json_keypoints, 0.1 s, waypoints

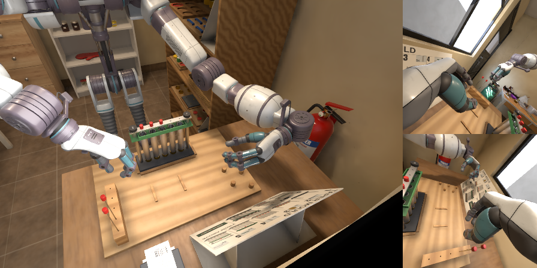R 711 -68 282, 0 2 -100, 50 87 1, 24, tips 21 36 153, 33 80 155, 9 80 155. L 771 276 275, -52 -78 -35, -80 59 -13, 42, tips 22 -27 153, 30 -89 155, 6 -89 154. Base. Camera 1145 -17 807, -63 32 -71, 41 91 4
{"right": {"points": [711.7, -69.7, 402.2, 700.2, -86.9, 282.0, 722.2, -48.6, 282.5], "thumb": [21.4, 35.6, 153.5], "index": [33.4, 80.5, 155.0], "middle": [9.2, 79.9, 154.7]}, "left": {"points": [833.1, 369.2, 316.9, 745.9, 294.0, 270.9, 795.6, 257.3, 279.0], "thumb": [21.5, -26.5, 153.3], "index": [29.7, -89.3, 154.7], "middle": [6.0, -89.1, 154.3]}, "base": [0.0, 0.0, 0.000]}

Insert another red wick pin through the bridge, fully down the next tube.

{"right": {"points": [740.8, -109.1, 385.4, 730.6, -128.3, 265.2, 750.4, -88.1, 265.5], "thumb": [21.5, 35.4, 153.5], "index": [33.4, 80.8, 155.0], "middle": [9.1, 79.0, 154.7]}, "left": {"points": [833.1, 369.4, 317.4, 746.2, 294.2, 271.0, 795.4, 257.8, 279.0], "thumb": [21.7, -26.3, 153.3], "index": [29.7, -88.8, 154.9], "middle": [6.0, -89.8, 155.0]}, "base": [-0.1, 0.0, 0.001]}
